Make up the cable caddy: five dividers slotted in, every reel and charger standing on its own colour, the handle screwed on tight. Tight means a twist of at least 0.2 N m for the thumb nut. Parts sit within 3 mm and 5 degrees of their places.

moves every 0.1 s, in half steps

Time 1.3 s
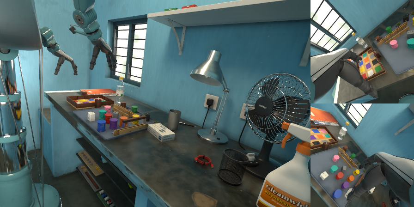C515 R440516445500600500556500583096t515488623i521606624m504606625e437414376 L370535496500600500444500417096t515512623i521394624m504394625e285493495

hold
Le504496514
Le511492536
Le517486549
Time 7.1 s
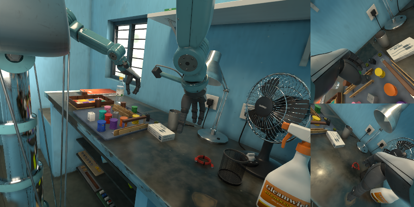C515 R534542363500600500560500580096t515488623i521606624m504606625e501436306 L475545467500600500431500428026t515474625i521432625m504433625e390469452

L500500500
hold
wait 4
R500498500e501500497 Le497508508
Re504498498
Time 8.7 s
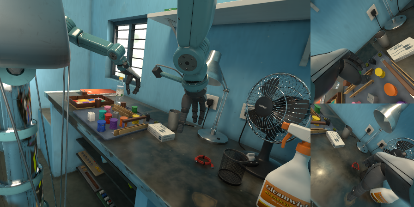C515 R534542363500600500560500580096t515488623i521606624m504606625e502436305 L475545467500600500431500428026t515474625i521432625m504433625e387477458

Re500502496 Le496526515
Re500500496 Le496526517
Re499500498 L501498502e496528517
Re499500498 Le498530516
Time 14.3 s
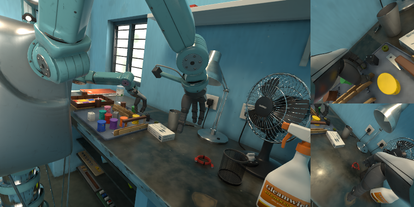C515 R534542363500600500560500580096t515488623i521606624m504606625e474449315 L487579489500600500431500428026t515474625i521432625m504433625e396533479

hold
L500502500
hold
L500502500t500496500i500503500m500503500
L500514500t500494500i500505500m500505500
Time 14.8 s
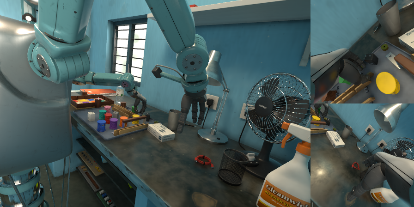C515 R534542363500600500560500580096t515488623i521606624m504606625e474449315 L487580489500600500431500428023t515472625i521434625m504434625e396534479

L500526500501498502500i500505500m500505500
L499526498t500495500i500505500m500505500
L499518498t500495500i500505500m500505500
L500510500t500495500i500505500m500505500
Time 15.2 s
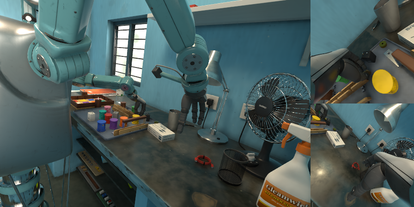C515 R534542363500600500560500580096t515488623i521606624m504606625e474449315 L486585489499600500431500427010t515465625i521441626m504441626e396536478

L500504500t500495500i500506500m500505500
Lt500495500i500506500m500505500
Lt500495500i500506500m500506500
Lt500498499i500502499m500501499
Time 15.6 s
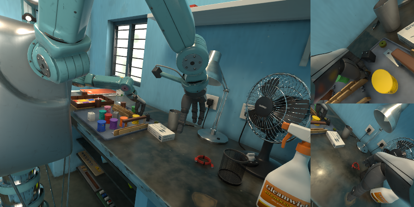C515 R534542363500600500560500580096t515488623i521606624m504606625e474449315 L487585489499600500431500427001t515462625i521446626m504446626e396537478

Lt500494497i500503498m500501498
Lt501490496i499505497m500502498
Lt501489496i499506497
Lm500503499
L500498500i500506498
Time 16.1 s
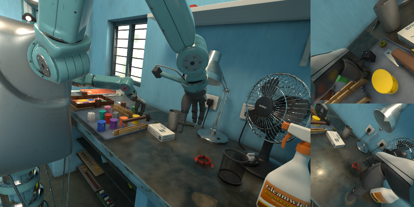C515 R534542363500600500560500580096t515488623i521606624m504606625e474449315 L486585489499600500431500427000t515460624i521446625m504445625e396537478

L500484500t501491497
L502468499
L502456499
L500452500
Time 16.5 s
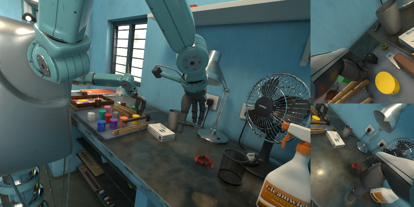C515 R534542363500600500560500580096t515488623i521606624m504606625e474449315 L487579489499600500431500427000t515460624i521446625m504445625e397534479

L500452500
L500458500
L500474500
L500490500
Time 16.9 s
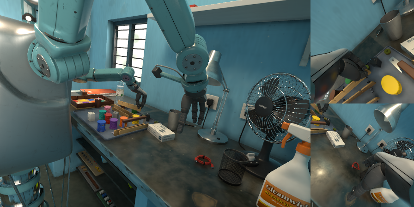C515 R534542363500600500560500580096t515488623i521606624m504606625e474449315 L487571489500600500431500427000t515460624i521446625m504445625e397531480

hold
hold
L492474501500502500500t502486495i499510496m500506497e492484512
L478450505500506500500t502482493i499512495m501507496
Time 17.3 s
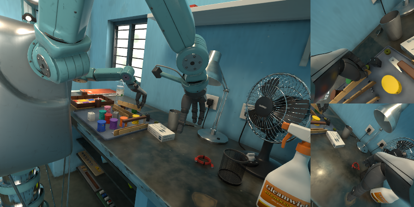C515 R534542363500600500560500580096t515488623i521606624m504606625e474449315 L486569489499600500431500428000t515460624i521446625m504445625e397530481

L450446515502514499500
L422458521503522501500
L403476527503528501500t502482493
L398490527501532502500
